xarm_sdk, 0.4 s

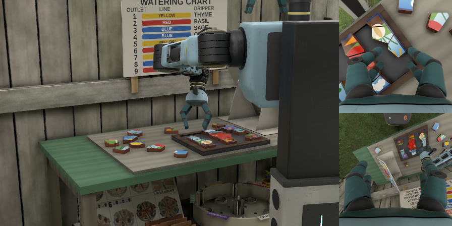R 442 -37 504, 0 0 -100, 0 100 0, 112, tips 19 -66 131, 19 66 131, -19 66 131, -19 -66 131. L 469 215 81, -47 14 -87, 30 95 -1, 51, tips 19 33 131, 19 -34 131, -19 -35 131, -19 35 131. Base. Camera -1264 549 545, 96 -13 -23, -14 -99 -1
right.set_servo_cartesian([442.5, -37.3, 504.2, -180.0, -0.1, 180.0])
right.set_gripper_position(850)
right.move_thumb(18.6, -65.9, 131.2)
right.move_index(18.6, 65.7, 131.2)
right.move_middle(-18.6, 65.7, 131.2)
right.move_ring(-18.6, -65.7, 131.2)
left.set_servo_cartesian([468.6, 214.7, 81.1, -179.6, -29.6, 162.3])
left.set_gripper_position(385)
left.move_thumb(18.6, 32.8, 131.2)
left.move_index(18.6, -33.9, 131.2)
left.move_middle(-18.6, -34.9, 130.9)
left.move_ring(-18.6, 34.9, 131.1)
base.move(0.0, 0.0, 0.0)

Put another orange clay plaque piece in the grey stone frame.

right.set_servo_cartesian([442.2, -36.5, 504.3, -179.9, -0.1, 180.0])
left.set_servo_cartesian([451.7, 362.8, 80.1, -180.0, -25.6, 126.3])
left.set_gripper_position(340)
left.move_thumb(18.6, 32.0, 130.7)
left.move_index(18.6, -32.0, 130.8)
left.move_middle(-18.6, -32.2, 131.5)
left.move_ring(-18.6, 32.2, 131.7)
base.move(0.1, -0.2, 0.0)
